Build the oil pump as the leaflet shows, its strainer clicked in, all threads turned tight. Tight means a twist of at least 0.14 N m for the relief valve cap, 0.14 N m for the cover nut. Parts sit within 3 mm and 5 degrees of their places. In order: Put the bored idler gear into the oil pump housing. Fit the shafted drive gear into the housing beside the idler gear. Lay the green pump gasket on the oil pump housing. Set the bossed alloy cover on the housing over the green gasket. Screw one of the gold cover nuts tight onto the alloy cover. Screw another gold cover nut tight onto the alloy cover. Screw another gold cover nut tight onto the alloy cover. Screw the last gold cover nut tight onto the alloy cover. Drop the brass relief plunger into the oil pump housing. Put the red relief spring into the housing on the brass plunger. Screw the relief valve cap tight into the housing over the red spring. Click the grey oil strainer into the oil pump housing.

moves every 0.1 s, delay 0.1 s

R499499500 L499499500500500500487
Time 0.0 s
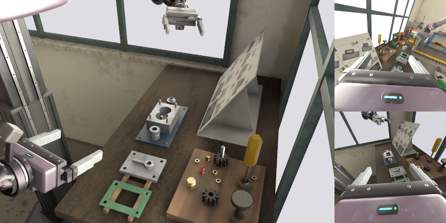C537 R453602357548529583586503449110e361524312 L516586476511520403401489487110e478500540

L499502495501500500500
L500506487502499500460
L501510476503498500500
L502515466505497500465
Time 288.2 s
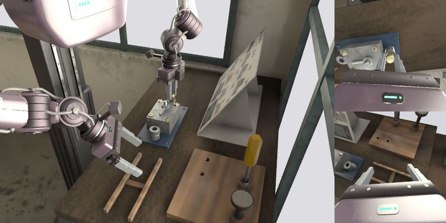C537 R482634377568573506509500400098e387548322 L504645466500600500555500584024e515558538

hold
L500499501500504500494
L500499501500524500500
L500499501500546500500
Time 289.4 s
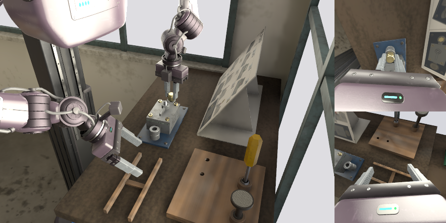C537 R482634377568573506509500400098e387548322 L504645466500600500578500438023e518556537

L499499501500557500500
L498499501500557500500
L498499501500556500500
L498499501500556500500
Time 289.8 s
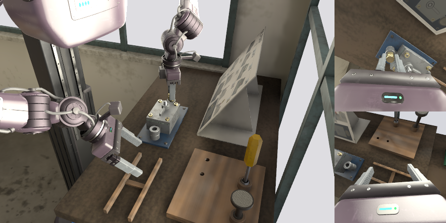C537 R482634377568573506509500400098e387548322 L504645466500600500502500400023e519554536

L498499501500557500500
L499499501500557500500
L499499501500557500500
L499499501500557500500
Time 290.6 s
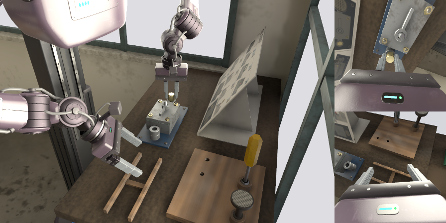C537 R482634377568573506509500400098e387548322 L504645466500600500401500515023e521552536

L499499502500557500500
L500499502500553500500
L500499501500532500500
L500499501500511500500
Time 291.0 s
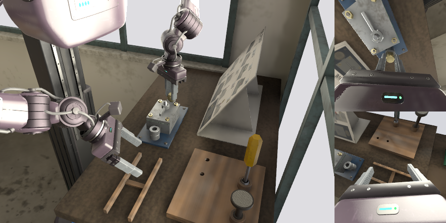C537 R482634377568573506509500400098e387548322 L504645466500600500446500584023e522551535

hold
hold
L500499501501500500510
hold
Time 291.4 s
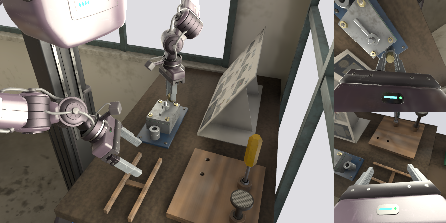C537 R482634377568573506509500400098e387548322 L504645466500600500455500589023e522552535

hold
hold
hold
hold
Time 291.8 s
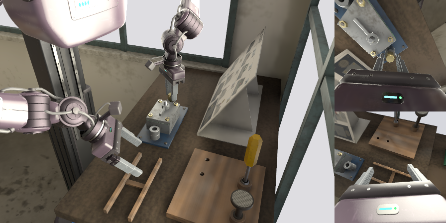C537 R482634377568573506509500400098e387548322 L504645466500600500455500589033e522552535

L499500501500496500500
L499500501500475500500
L499500500500454499500
L498500500500445499500
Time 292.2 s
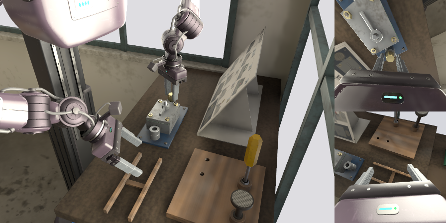C537 R482634377568573506509500400098e387548322 L504645466500600500433500574033e522552535

L499499501499444500500
L499499501499444500500
L499500501500443500500
L499500500500443500500
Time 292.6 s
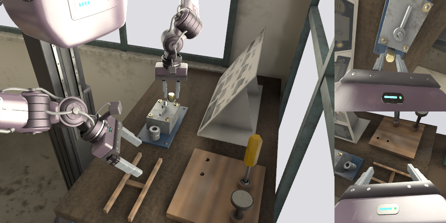C537 R482634377568573506509500400098e387548322 L504645466500600500400500497033e521552536

L499500500500444500500
L500499500500444500500
L499499501500443500500
L499500501500443500500
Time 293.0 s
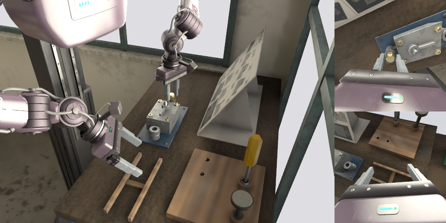C537 R482634377568573506509500400098e387548322 L504645466500600500438500422033e520553536

L499500501500443500500
L499500501500444500500
L499499500500444500500
L499499500500443500500
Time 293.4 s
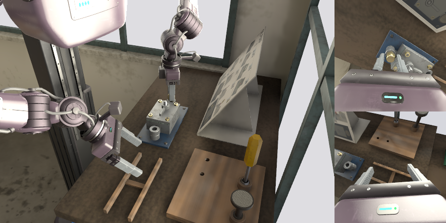C537 R482634377568573506509500400098e387548322 L504645466500600500531500405033e519554537

L500500500500443500500
L499500501500444500500
L499499501500444500500
L499499500500443500500
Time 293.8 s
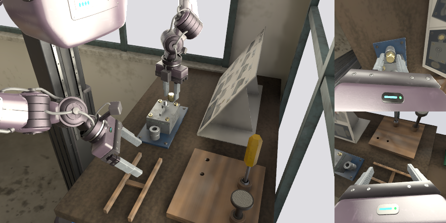C537 R482634377568573506509500400098e387548322 L504645466500600500588500452033e518555537

L499500500500443500500
L500500501500443500500
L500500501500444500500
L499500500500444500500
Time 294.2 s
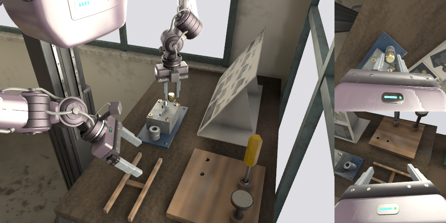C537 R482634377568573506509500400098e387548322 L504645466500600500593500537033e516556538

L499500500500447500494e499503500
L499499501500467500500
hold
L499500500500499500500
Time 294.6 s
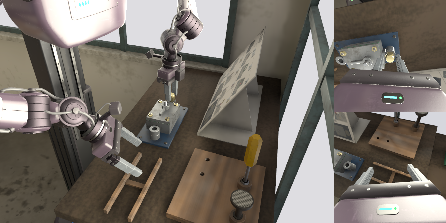C537 R482634377568573506509500400098e387548322 L504645466500600500555500584027e515557538

L499500500500500500494
hold
L499499501500500500494
hold
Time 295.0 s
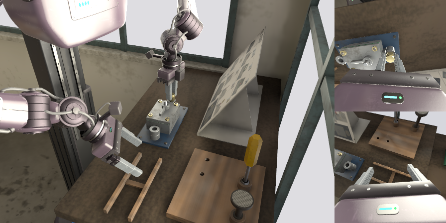C537 R482634377568573506509500400098e387548322 L504645466500600500554500584023e515558538

L499499501500504500494
L499499501500524500500
L499499501500545500500
L499499501500554500500
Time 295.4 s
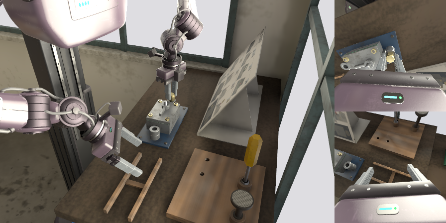C537 R482634377568573506509500400098e387548322 L504645466500600500580500560023e516557538

L499499501500556500500
L499499501500556500500
L499499501500556500500
L499499501500555500500
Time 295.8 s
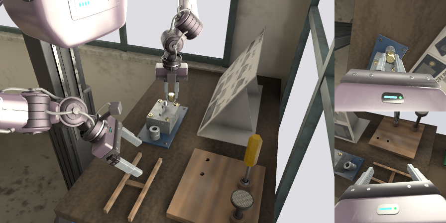C537 R482634377568573506509500400098e387548322 L504645466500600500599500488023e517556537

L499499501500555500500
L499499501500556500500
L499499501500556500500
L499499501500556500500
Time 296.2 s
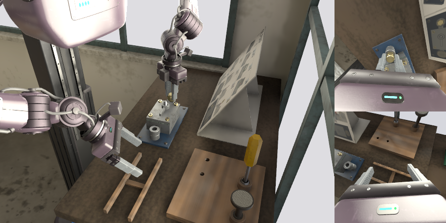C537 R482634377568573506509500400098e387548322 L504645466500600500556500417023e519555537

L499499501500556500500
L499499501500556500500
L499499501500555500500
L499499501500555500500
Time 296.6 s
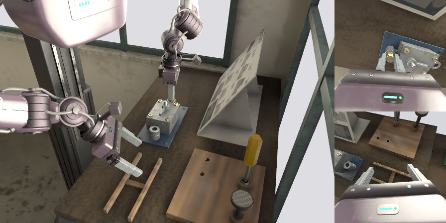C537 R482634377568573506509500400098e387548322 L504645466500600500474500403023e520554536

L499499501500556500500
L499499501500556500500
L499499501500554500500
L499499501500546500500
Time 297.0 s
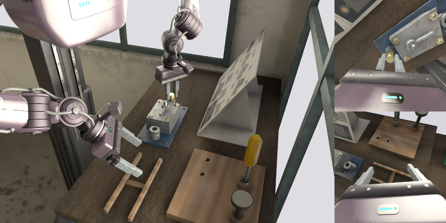C537 R482634377568573506509500400098e387548322 L504645466500600500410500456023e521553536

L499499501500538500500
L499499501500535500500
L499499501500535500500
L499499501500535500500
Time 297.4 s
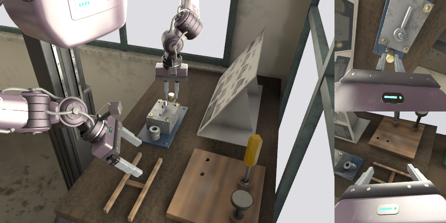C537 R482634377568573506509500400098e387548322 L504645466500600500401500514023e522553535

L499500501500532500500
L499500500500521500500
L499499500500508500494
hold
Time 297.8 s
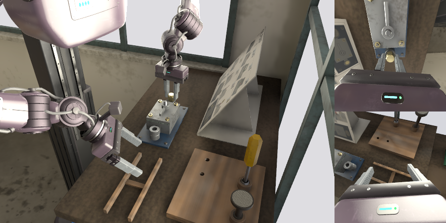C537 R482634377568573506509500400098e387548322 L504645466500600500412500548026e522552535

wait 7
L498499499
hold
hold
L499500500500500500500
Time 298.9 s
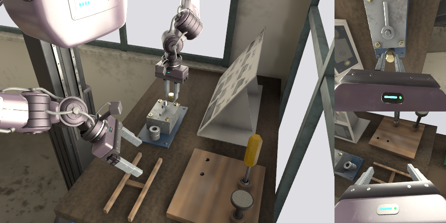C537 R482634377568573506509500400098e387548322 L504645466500600500412500548026e522553535

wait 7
L499500500500500500510
hold
hold
hold
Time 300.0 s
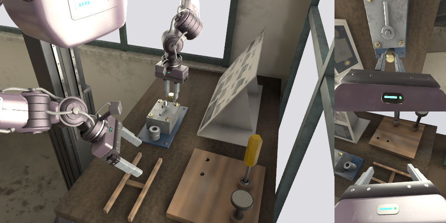C537 R482634377568573506509500400098e387548322 L504645466500600501412500548026e522553535

hold
hold
hold
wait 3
L500500501500501500500
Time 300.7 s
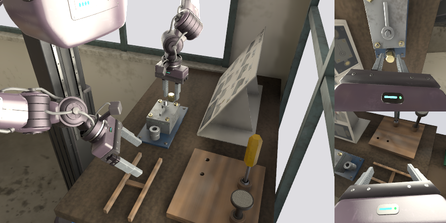C537 R482634377568573506509500400098e387548322 L504645466500600501412500548036e522553535

L500500501499502500500
hold
L499499501500500500500
hold
